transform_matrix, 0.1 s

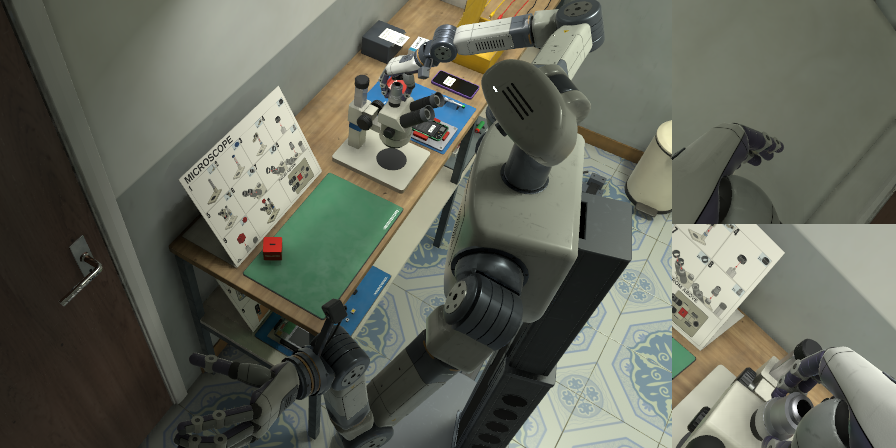R 358 -580 1068, 0 0 -100, 99 -14 0, 31, tips 14 23 124, 24 69 125, 6 69 125, -10 42 56, -22 42 51. L 415 523 1480, 95 27 17, 32 -88 -35, 96, tips 15 12 123, 21 -106 124, 4 -106 125, -13 -107 122, -28 -104 102. Base. Camera 187 784 2241, 14 -59 -79, -96 -27 4
right matrix: 0.142 0.990 -0.001 0.358 0.990 -0.142 -0.003 -0.580 -0.004 -0.001 -1.000 1.068; gripper: 0.031; thumb: 0.014 0.023 0.124; index: 0.024 0.069 0.125; middle: 0.006 0.069 0.125; ring: -0.010 0.042 0.056; little: -0.022 0.042 0.051
left matrix: -0.061 0.316 0.947 0.415 -0.382 -0.884 0.270 0.523 0.922 -0.346 0.174 1.480; gripper: 0.096; thumb: 0.015 0.012 0.123; index: 0.021 -0.106 0.124; middle: 0.004 -0.106 0.125; ring: -0.013 -0.107 0.122; little: -0.028 -0.104 0.102
base: 0.000 0.000 0.000

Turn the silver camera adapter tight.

right matrix: 0.432 0.902 -0.006 0.358 0.902 -0.432 0.002 -0.579 -0.001 -0.006 -1.000 1.067; gripper: 0.016; thumb: 0.017 0.040 0.120; index: 0.023 0.060 0.123; middle: 0.006 0.062 0.123; ring: -0.010 0.043 0.056; little: -0.021 0.042 0.051
left matrix: -0.061 0.315 0.947 0.416 -0.382 -0.884 0.270 0.523 0.922 -0.346 0.174 1.480
